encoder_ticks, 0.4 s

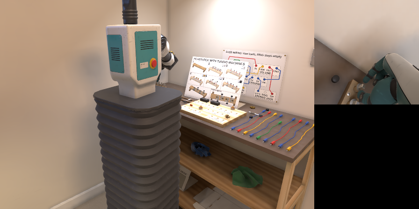R joints 30 57 48 65 -59 -30, 438 -706 68, 1 0 -100, 99 -17 1, 8, tips 15 30 124, 16 63 125, 6 44 75, -10 40 66, -21 39 59. Torso joints 394. Base. Camera -717 686 510, 60 -72 -35, -77 -63 -2
2385,2700,2590,2788,1381,1710,8,15,30,124,16,63,125,6,44,75,-10,40,66,-21,39,59,394,0,0,2048

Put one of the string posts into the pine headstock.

2390,2694,2577,2786,1386,1699,9,15,30,124,16,63,125,6,44,75,-10,40,66,-21,39,59,394,0,0,2048
